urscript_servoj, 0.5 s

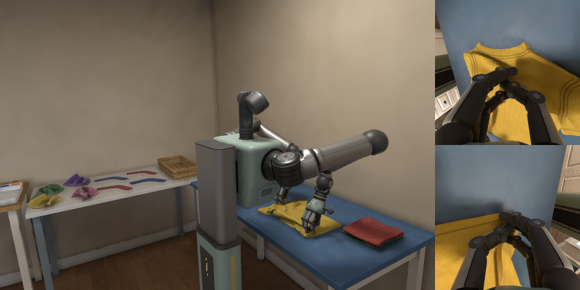R joints 107 26 -127 123 -57 23 3, 312 -133 872, -42 -1 -91, -91 4 42, 0, tips 0 2 140, 23 -4 141, 0 16 149, -23 -4 142. L joints 107 28 -127 105 -66 32 -20, 405 172 884, -42 0 -91, 91 -3 -42, 0, tips 0 -4 140, 23 7 141, 0 -17 150, -23 7 141. Torso joints 723. Base. Camera -672 -986 1559, 50 84 -21, 86 -51 -5
servoj([1.8760, 0.4608, -2.2219, 2.1405, -0.9992, 0.4031, 0.0511]) # right
rq_move(255) # right
set_thumb([0.000, 0.002, 0.140]) # right
set_index([0.023, -0.004, 0.141]) # right
set_middle([0.000, 0.016, 0.149]) # right
set_ring([-0.023, -0.004, 0.142]) # right
servoj([1.8736, 0.4881, -2.2194, 1.8359, -1.1519, 0.5500, -0.3464]) # left
rq_move(255) # left
set_thumb([0.000, -0.004, 0.140]) # left
set_index([0.023, 0.007, 0.141]) # left
set_middle([0.000, -0.017, 0.150]) # left
set_ring([-0.023, 0.007, 0.141]) # left
set_torso([0.723])
set_base([0.000, 0.000, 0.0000])

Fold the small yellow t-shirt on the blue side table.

servoj([1.8778, 0.4580, -2.2224, 2.1236, -1.0029, 0.4131, 0.0385]) # right
rq_move(254) # right
set_thumb([0.000, 0.014, 0.133]) # right
set_middle([0.000, -0.005, 0.141]) # right
set_ring([-0.023, -0.005, 0.141]) # right
servoj([1.8746, 0.4802, -2.2208, 1.8166, -1.1553, 0.5581, -0.3580]) # left
set_thumb([0.000, -0.015, 0.133]) # left
set_middle([0.000, 0.008, 0.140]) # left
set_base([-0.004, 0.000, 0.0000])
